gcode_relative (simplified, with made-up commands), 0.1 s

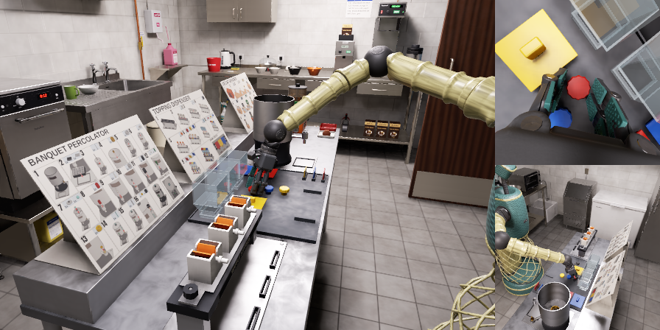R 859 -334 38, 29 18 -94, 51 -86 0, 47. Base. Camera 642 829 614, 19 -91 -38, -98 -21 0

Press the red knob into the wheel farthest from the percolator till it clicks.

G91 G1 X0.0 Y0.0 Z0.0 A0.0 B0.0 C0.0 S26.5
